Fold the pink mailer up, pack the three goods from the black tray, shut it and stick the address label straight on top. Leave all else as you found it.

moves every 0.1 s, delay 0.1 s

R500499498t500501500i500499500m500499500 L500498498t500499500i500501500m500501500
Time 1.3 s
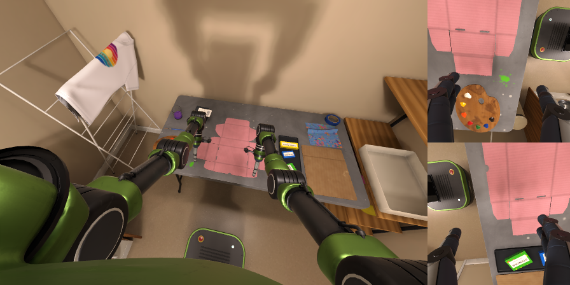C556 R565720357499600500521501598126t500425646i512574647m488574647e563634293 L478720380500600500480500402126t500575645i512426647m488426647e465628320

R504497505504494501500t500509500i500491500m500491500 L502496505503506497500t500491500i500509500m500509500
R511494515511484503500t500512500i500488500m500488500 L505493515508516492500t500488500i500512500m500512500
R518490524518476505500t500511500i500489500m500489500 L507491523513525488500t500489500i500511500m500511500
R521489527521471506500t500510499i500490499m500490499 L508489527515529486500t500489500i500511500m500511500
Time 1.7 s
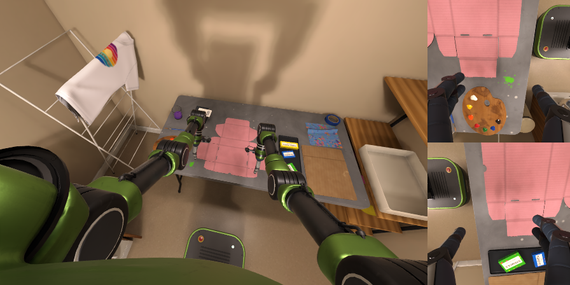C556 R566719359498600504514497599115t500433646i512565647m488565647e564634292 L479720382503600503473503404116t500567646i512434647m488434647e465629319

R522487528522470506500t500511500i500489500m500489500 L509488526517530485500t500489500i500511500m500511500
R521488527522470506500t500511500i500489500m500489500 L509486526517530485500t500489500i500511500m500511500
R522487527523471506500t500512500i500488500m500488500 L508487524518529485500t500489500i500511500m500511500
R521487526523471506500t500511500i500489500m500489500 L507486525519529485500t500489500i500511500m500511500
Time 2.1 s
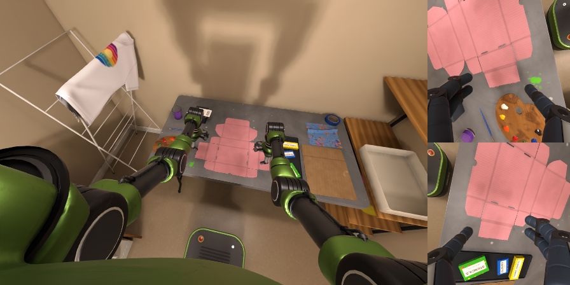C556 R574715371483594528478469592086t500448646i512551647m488551647e567638288 L482715394527595518442530424087t500553646i512449647m488449647e463634315

R521486525524472506500t500511500i500489500m500489500 L506487523520528485500t500489500i500511500m500511500
R521486524524472505500t500505500i500496500m500496500 L507486522521528484500t500496500i500503500m500503500
R520487522525473505500t500516498i500487499m500487499 L507486520521527484500t500484498i500512499m500512499
R519486522526473504500t500504500i500497500m500497500 L507485520522526485500t500498500i500502500m500502500
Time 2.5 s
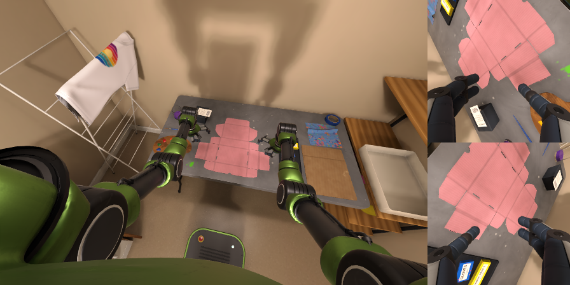C556 R580711380464582544454443569065t500459646i512541647m488541647e572640285 L485711402550583525430556456067t500542646i512459647m488459647e459637311

R519486521527474504500t500517497i500486498m500486498 L507485519523525485500t500484497i500513498m500513498
R519485521527475504500t500495500i500503500m500503500 L507484519524524485500t500504500i500499500m500499500
R516487516522481503500 L505487515520519488500
R510492509514489501500t500491501 L503491509512511493500
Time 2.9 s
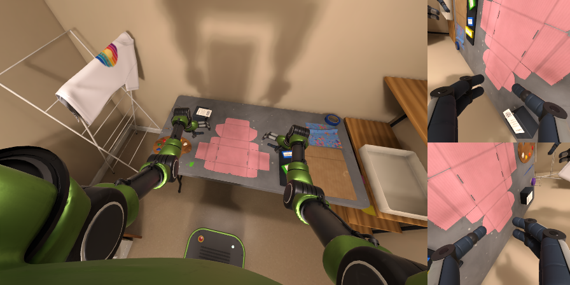C556 R586706388445564553442425532048t500468645i512533646m488533646e577639284 L488706409572565526434575494050t500533645i512466646m488466646e455638310

hold
R500498499502499500500i500501500m500501500 L500498499
hold
hold
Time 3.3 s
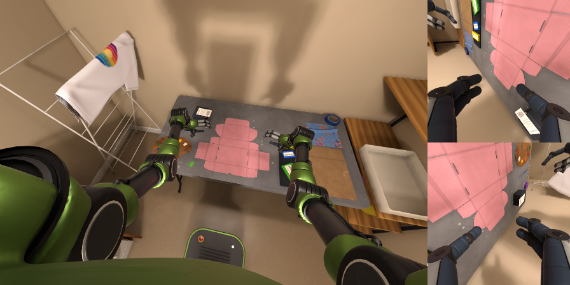C556 R588704390441559555441422521059t500462645i512538646m488538646e580638284 L489704411576560526437578504059t500539645i512463646m488463646e454638311

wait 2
R499499498 L500499498
L500498497
hold
R499498498
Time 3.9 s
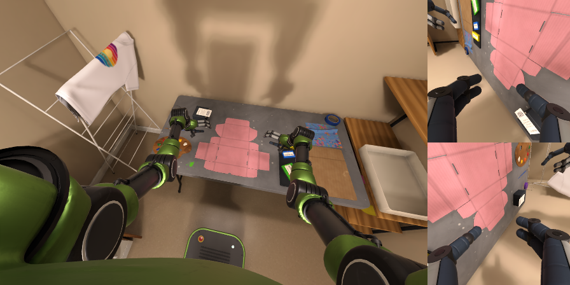C556 R588704390441559555441422521059t500462645i512538646m488538646e580638284 L489704411576560526437578503059t500539645i512463646m488463646e454638310

hold
L500499499
hold
B501500500
B508499501
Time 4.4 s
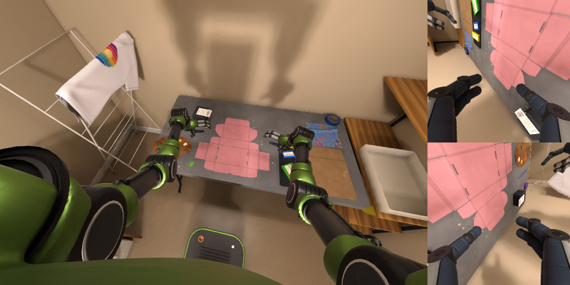C556 R588704390441559555441422521059t500462645i512538646m488538646e580639284 L489704410576560526437578503059t500539645i512463646m488463646e454638310

B519497502
B530496503
B534496504
B532496504
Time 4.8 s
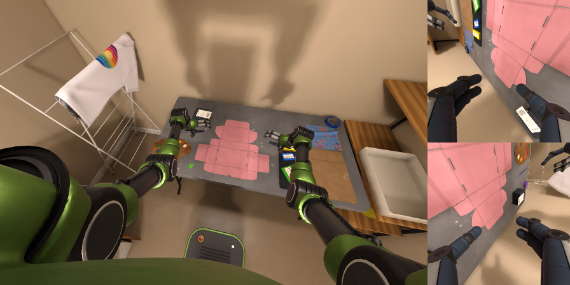C556 R588703392441559555441422521059t500462645i512538646m488538646e581638287 L490703412576560527437578504059t500539645i512463646m488463646e455638314

B523497503
hold
hold
hold
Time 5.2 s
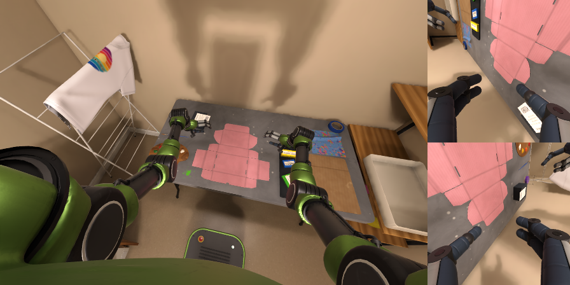C557 R587705387441560554441422522059t500462645i512538646m488538646e578639279 L488705408576560526437578503059t500539645i512463646m488463646e452639305

R498496495500500500500
hold
hold
hold
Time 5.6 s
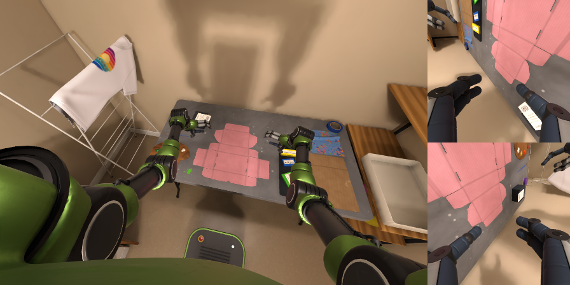C556 R588703391441559555441422521059t500462645i512538646m488538646e581639286 L489703412576560527437578504059t500539645i512463646m488463646e455639313

hold
hold
hold
hold
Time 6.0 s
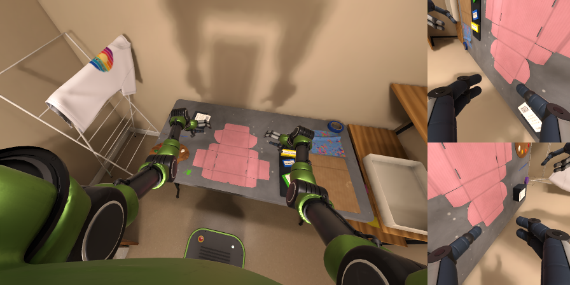C557 R587705389441560554441422522059t500462645i512538646m488538646e579638282 L489705410576560526437578503059t500539645i512463646m488463646e454638309

hold
R500500500
R500502500 L500502500
R500506499e501505502 L500505499e500505502
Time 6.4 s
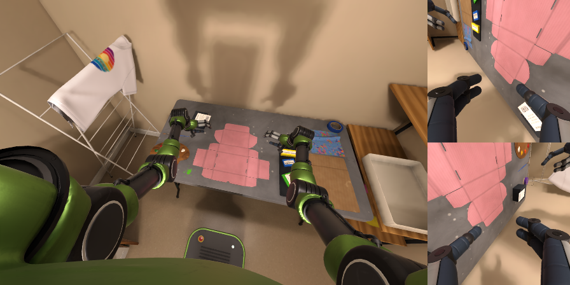C556 R588704390441560554441422522059t500462645i512538646m488538646e580638285 L489704411576560526437578503059t500539645i512463646m488463646e454638311

R500512498e501512502 L500512498e500512502
R499519497e501520503 L500519498e500520503
R499526498e501522504 L500526498e500522504
R499531499e502522505 L500531499e500522505
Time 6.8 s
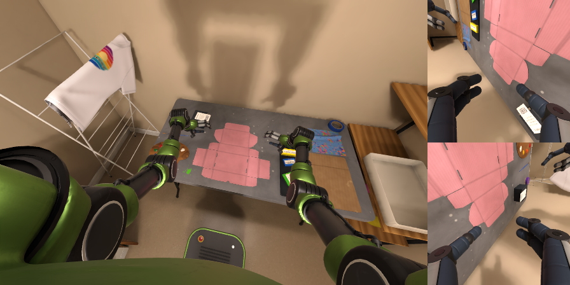C556 R588705390441560554441422522059t500462645i512538646m488538646e580639284 L489704410576560526437578503059t500539645i512463646m488463646e454638310

R500530500e502522505 L500530499e500523504
R500527499e501523504 L499527499e500524504
R500525499e501524503 L499525499e500524503
R500525498e501524503 L499525498e500524503
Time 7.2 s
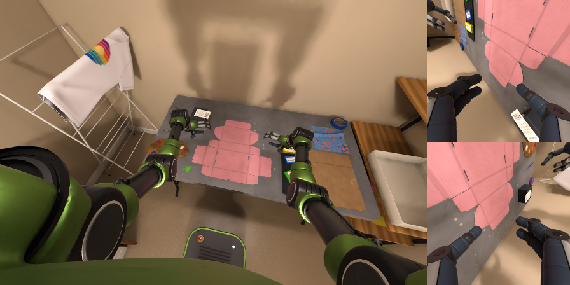C556 R588706390441560554441422522059t500462645i512538646m488538646e580638284 L489706410576560526437578504059t500539645i512463646m488463646e454638310

R500525498e501524503 L500525498e500524503
R500525498e501524503 L500525499e501524503
R500525499e501524503 L500525499e501524503
R499526499e501524503 L500525499e500524503
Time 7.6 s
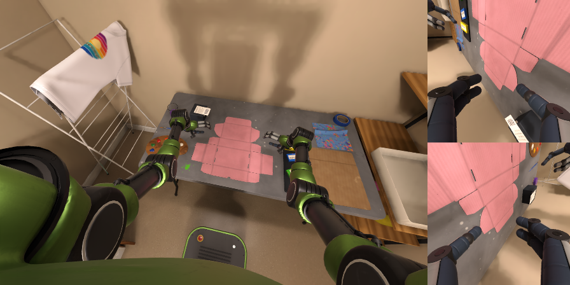C556 R588706390441560554441422522059t500462645i512538646m488538646e580638284 L489706410576560526437578504059t500539645i512463646m488463646e454638311

R499524499e501524503 L500524499e500524502
R499524499e501524503 L500524498e500524503
R500524499e501524503 L500525498e500524503
R500524499e501524503 L500524498e500524502
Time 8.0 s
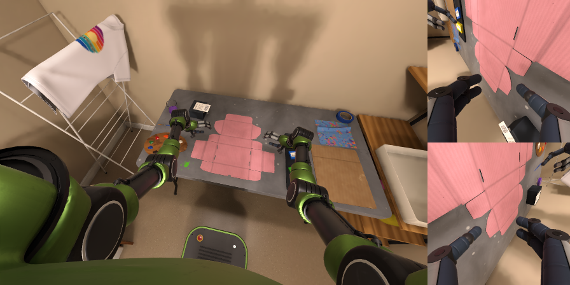C556 R588706390441560554441422522059t500462645i512538646m488538646e580638284 L489706410576560526437578504059t500539645i512463646m488463646e454638311

R500520499e500525501 L500520499e500525502
R500513499e500520501 L500513499e500520501
hold
hold
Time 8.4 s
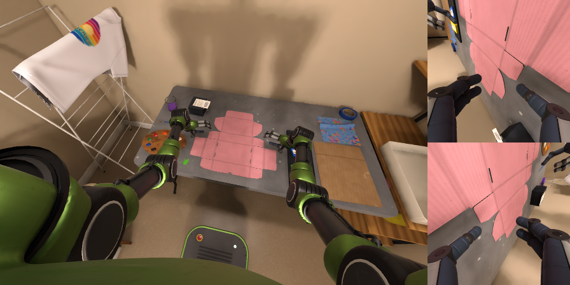C556 R588705390441560554441422522059t500462645i512538646m488538646e580638284 L489705410576560526437578503059t500539645i512463646m488463646e454638310

hold
hold
hold
hold
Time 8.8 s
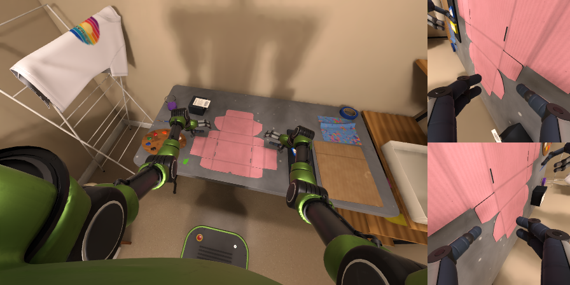C556 R588704390441560554441422522059t500462645i512538646m488538646e580638284 L489704410576560526437578504059t500539645i512463646m488463646e454639310

R500513498 L499513499
R500525497 L499525499
R500528495 L498528497
R499521492 L498521493
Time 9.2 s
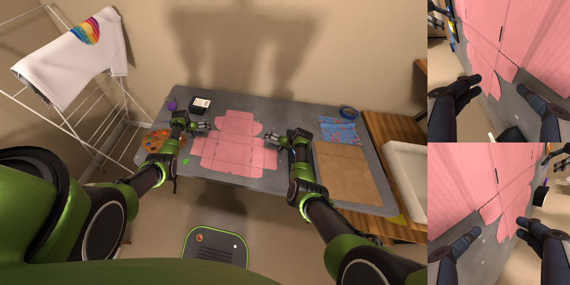C556 R588709390441560554441422522059t500462645i512538646m488538646e580638285 L489709411576560526437578504059t500539645i512463646m488463646e454638312

R497510483 L496511483
R494503472 L494504472
R492501462 L493501462
R491500459t500497500 L492500458
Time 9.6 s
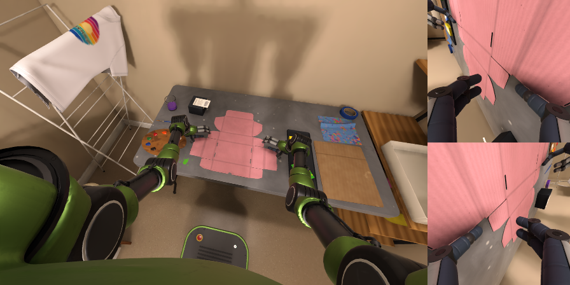C556 R587713384441560555441422522057t500463645i512538646m488538646e579640281 L488713405576560526437578504057t500537645i512463646m488463646e453640308

R491500458t500497501 L492500458t500503501
R491500458t500496501 L491500458
R491501458 L491501458t500503501
R491501458 L491501458
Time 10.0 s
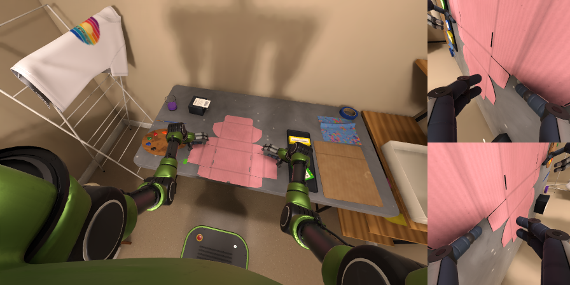C556 R584713371441560555441422522058t500463646i512538646m488538646e574649267 L485713392576560527437578504058t500537646i512463646m488463646e452649293

R490501458t500496500 L491501458t500504500
R490501457 L491501458
R490501457t500495500 L491501457t500505500
R491501458 L492501458
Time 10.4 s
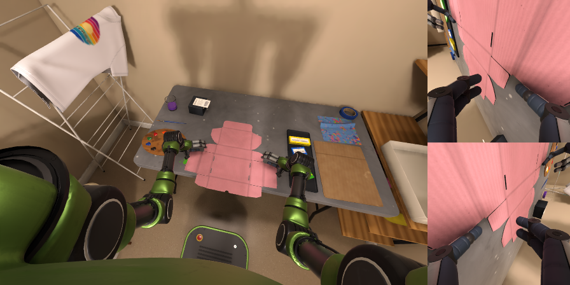C556 R581713358441560555441422521058t500463645i512538646m488538646e569655254 L482713378575560527437578504058t500537645i512463646m488463646e451654279

R493501465 L493501465
R494501474t500495500 L495501473t500505500
R496501484t500494500 L497501484t500506500
hold
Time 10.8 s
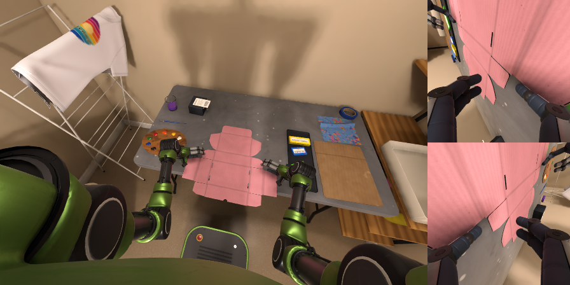C556 R579713347441560555441422521058t500462645i512538646m488538646e565657243 L480713368576560527437578504058t500538645i512463646m488463646e451657267

hold
hold
R497495505t500490500i500504500m500504500 L504496503t500510500i500496500m500496500
R495489511t500480499i500512500m500512500 L508490508t500518500i500490500m500490500
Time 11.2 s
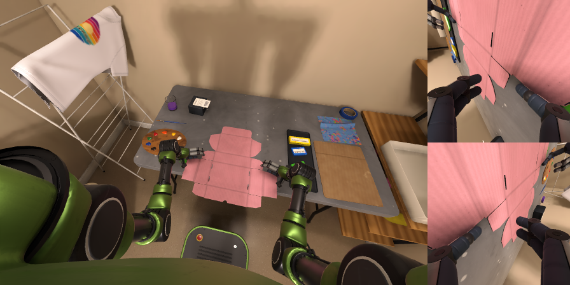C556 R579713346441560555441422521059t500462645i512538646m488538646e564657242 L480713367576560527437578504058t500538645i512463646m488463646e451657266

R496482515t500477499i500513500m500513500 L508483512t500519500i500490500m500490500
R498478513t500480499 L506480511t500516499
R500475506t500487499 L502476506t500510499
R496474496500499499500t500500501 L501475502501500498500t500497500
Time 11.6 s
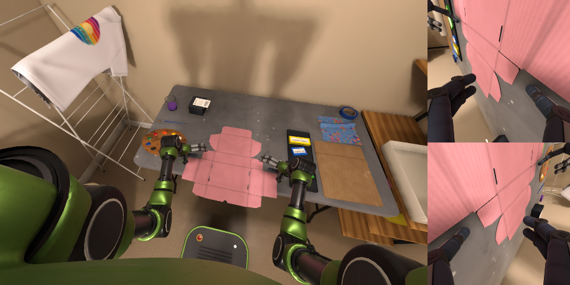C556 R578707350441560554441422522094t500439645i512550647m488550647e565657244 L482708370576560526437578503087t500557645i512453647m488453647e451657268

R478482479501496496500t500509501 L504484515501500491500t500492501
R458492463503493492500t500510501 L508497535502500482500t500491501
R442501453504491490500t500507500 L513508552503499476500
R438504450505491489500t500504500 L515512559503499475500
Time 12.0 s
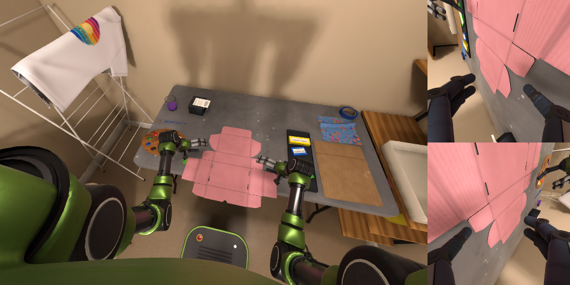C556 R569702343442562552436426518088t500445645i512551646m488551646e562658239 L484703378582550527447585505081t500550646i512453647m488453647e451656274

R440504451505491490500t500502500 L515512558504498478500
R443502452504491490500 L514511555504498480500
R443501451504490491500 L511507540503498486500
R441501449504489491500 L506503522502498492500
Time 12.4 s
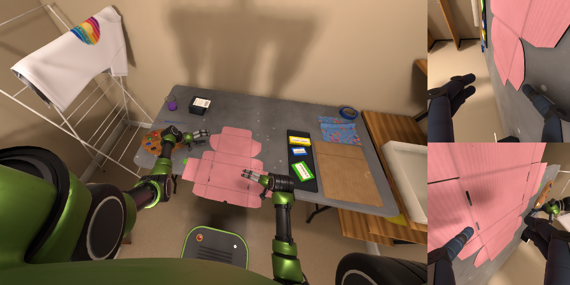C556 R549703327445567550425434507086t500448645i512551646m488551646e558657216 L490707397592525529472596508080t500549646i512453647m488453647e449648295

R440506448505487492500
R441513448505487494500
R456514460504490497500
R475510477
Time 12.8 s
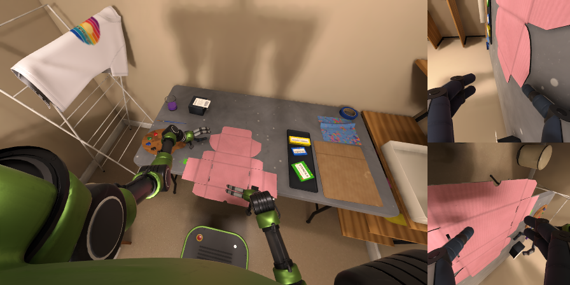C556 R529706310446570546419442493086t500448645i512551646m488551646e567653201 L491707401593520531476597509080t500549646i512453647m488453647e448644303

R491504492501497501500
hold
hold
hold
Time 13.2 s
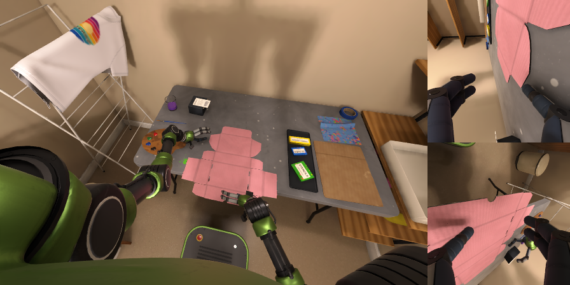C556 R525708306444570545419442489086t500448645i512551646m488551646e572651198 L491708401593521531475597509080t500549646i512453647m488453647e448644303

R500506499 L501501498
R500512499 L501502499
R500516499 L502502499
R500516499 L501501499
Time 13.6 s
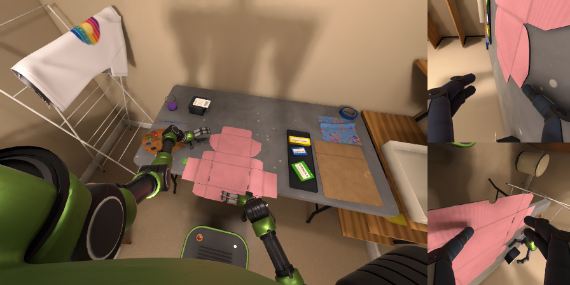C556 R525710306444569545420442489086t500448645i512551646m488551646e572651198 L491708401593521531475597509080t500549646i512453647m488453647e448644303

R500513499
R500511500
R500507500 L504499498
L509499497
